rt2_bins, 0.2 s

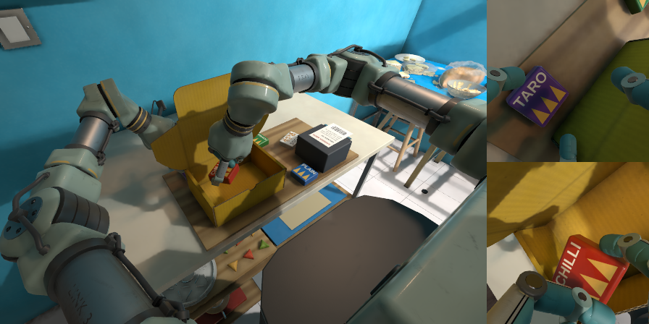R 483 45 128, 39 16 -91, -83 -35 -42, 56, tips 0 28 102, 35 20 147, -35 20 147. L 617 70 89, -8 -57 -82, -11 -81 58, 86, tips 0 51 147, 44 -25 147, -44 -25 147. Base. Camera 110 213 503, 62 -40 -67, -56 -83 -3

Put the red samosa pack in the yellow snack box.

0 130 128 111 128 128 128 181 128 128 128 128 128 128 128 128 128 128 126 113 128 128 128 100 128 128 128 128 128 128 128 128 128 128 128 128
